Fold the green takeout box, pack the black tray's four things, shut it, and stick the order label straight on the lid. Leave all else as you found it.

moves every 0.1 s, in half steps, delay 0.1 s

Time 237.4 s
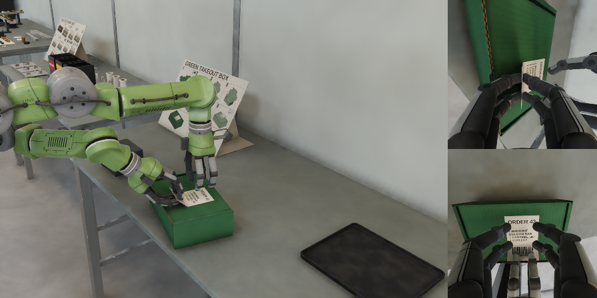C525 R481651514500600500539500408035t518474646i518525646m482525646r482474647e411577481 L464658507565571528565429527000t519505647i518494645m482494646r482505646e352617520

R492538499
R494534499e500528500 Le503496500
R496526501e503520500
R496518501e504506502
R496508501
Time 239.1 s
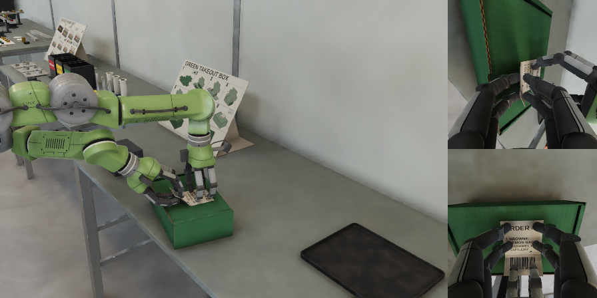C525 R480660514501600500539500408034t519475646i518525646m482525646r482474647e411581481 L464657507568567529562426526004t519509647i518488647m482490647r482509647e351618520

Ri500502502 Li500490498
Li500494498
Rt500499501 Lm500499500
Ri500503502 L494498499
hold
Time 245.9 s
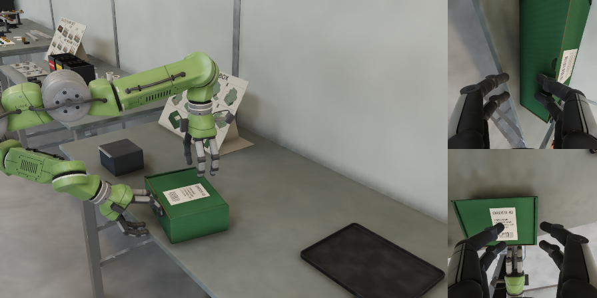C525 R481635506500600500539500408059t518462647i518538647m482538646r482463647e410578476 L447673500568567529562426526044t518530646i518470646m482470646r482530647e337626521

L437488505t500501500
L434482525t501500500
L434476545
L436472555t500499500
L442474556
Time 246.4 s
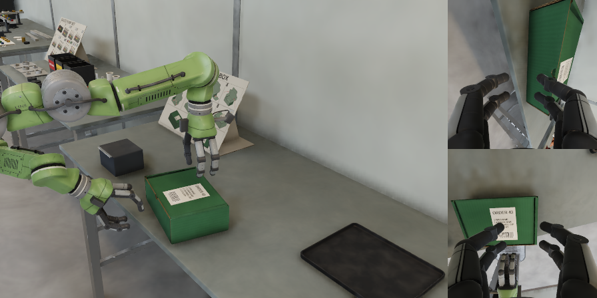C525 R481635506500600500539500408059t518462647i518538647m482538646r482463647e410578476 L432669503569567529562426526045t519531646i518470646m482470646r482530647e325631528

L450478547
L465484534
L479490519
L490496510
hold
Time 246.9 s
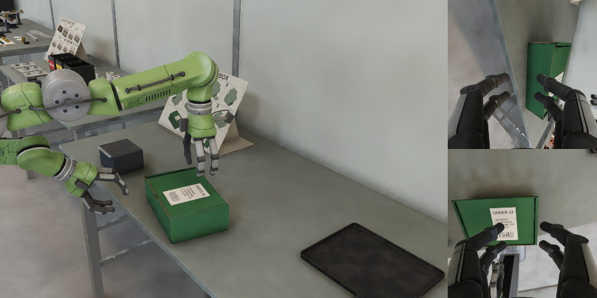C525 R481635506500600500539500408059t518462647i518538647m482538646r482463647e410578476 L421664514569567529562426526044t518530646i518470646m482470646r482530647e313632536

hold
hold
L497498500
hold
hold
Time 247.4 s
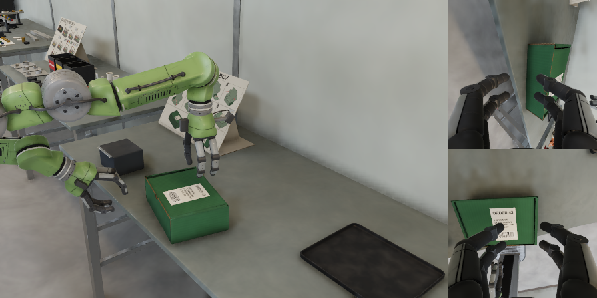C525 R481635506500600500539500408059t518462647i518538647m482538646r482463647e410578476 L421664514568567529562426526044t518530646i518470646m482470646r482530647e313632536

hold
hold
hold
hold
hold
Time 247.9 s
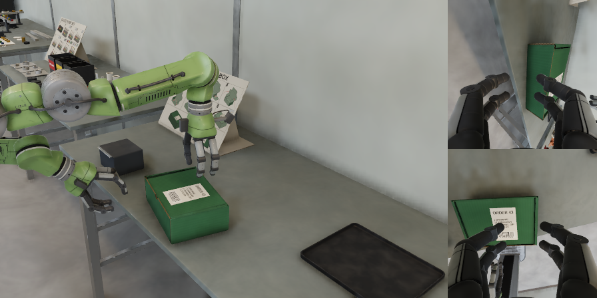C525 R481635506500600500539500408059t518462647i518538647m482538646r482463647e410578476 L421664514568567529562426526044t518530646i518470646m482470646r482530647e313632536

done
